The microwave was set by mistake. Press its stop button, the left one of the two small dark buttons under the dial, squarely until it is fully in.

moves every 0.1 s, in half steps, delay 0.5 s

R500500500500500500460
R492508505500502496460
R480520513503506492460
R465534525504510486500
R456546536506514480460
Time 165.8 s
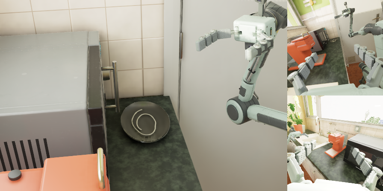C531 R542586436431507428429513569116e577664500 L544619315483507598598506516116e608680263

R449556544505518477460
R445560546506522475460
R446562549509526475460
R447562550509526478460
R448562552511528479460
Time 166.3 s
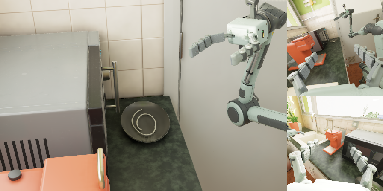C531 R534594443426518435438520576084e578666499 L544619315483507598598506517116e609680263

R449564555511528479467
R452564557511528483500
R452566562511528486500
R452566562512528489500
R453566563513526491500
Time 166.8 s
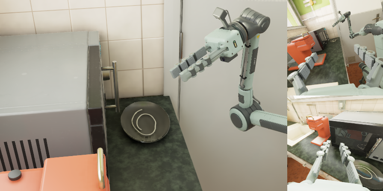C531 R521610455420537453460525588018e581670499 L544619315483507598598506517116e609680263

R457564565514522497500
R457562568513520501500
R457562568511516505500
R457560568512512510500
R456558567511506516500
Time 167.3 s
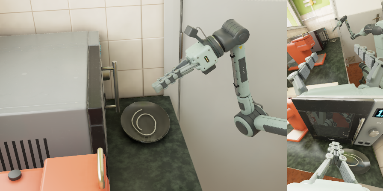C531 R507628472417551478486519597000e585676498 L544619315483507598598506517116e609680263

R454556566511500521500
R450552561511496524500
R446546551508494524500
R449536536505494522500
R452524520504494517500
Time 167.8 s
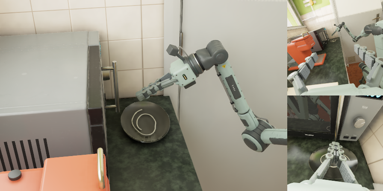C531 R496645491412548494497507600000e592690492 L544619315483507598598506517116e609680263

R462514507504496509500
R473506502501500506500
R484502499
hold
hold
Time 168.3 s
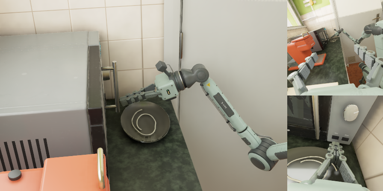C531 R481658503405531491491499600000e595699485 L544619315483507598598506517116e609680263

hold
R498500496
R494502494
R493502493
R492502495
R492500495
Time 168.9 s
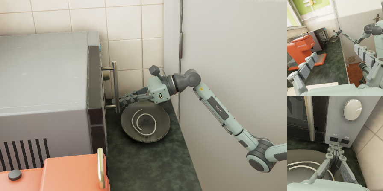C531 R479658503405529492491499600000e593699484 L544619315483507598598506517116e609680263

R490500496
R489500498
R489500498
R489500498
R489500498
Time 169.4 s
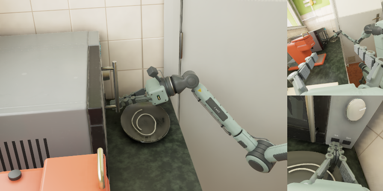C531 R477659502405529492491499600000e593699484 L544619315483507598598506517116e609680263

R491500499
R491500499
R489500498
hold
hold
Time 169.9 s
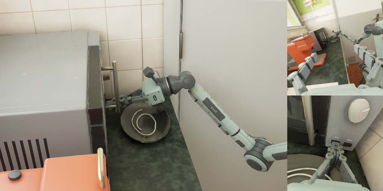C531 R474659501405529492491499600000e591698484 L544619315483507598598506517116e609680263

R515498502502500497540
R542494505501500491540
R568484508501500484540
R583476510501500479540
R583470510502500475540
R575468509503500473540
R557470507502500475540
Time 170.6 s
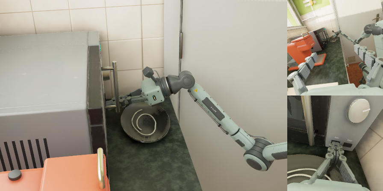C531 R476659501405532492491499600000e593698485 L544619315483507598598506517116e609680263

R542474505501500479540
R527480503501500484540
R516488501502498489540
R508494503500500496540
R502498501499500497532
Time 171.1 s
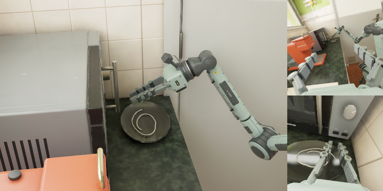C531 R497651504414550493491499600034e596689494 L544619315483507598598506516116e609680263

R500500500
R500502500500500500500
hold
R500500500
hold
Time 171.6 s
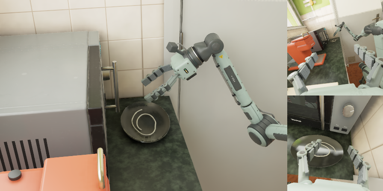C531 R502647504419558493491500600104e595683498 L544619315483507598598506517116e609680263

hold
hold
hold
hold
hold
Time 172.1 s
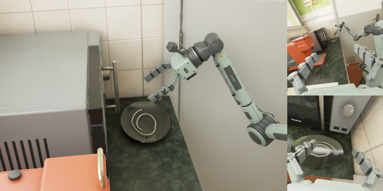C531 R502647504419559493491500600115e595684498 L544619315483507598598506517116e609680263

hold
hold
hold
hold
hold
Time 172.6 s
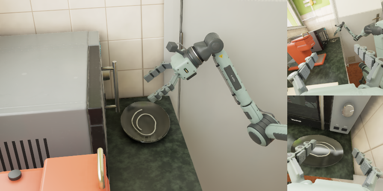C531 R502647504419559493491500600115e595684498 L544619315483507598598506517116e609680263

done
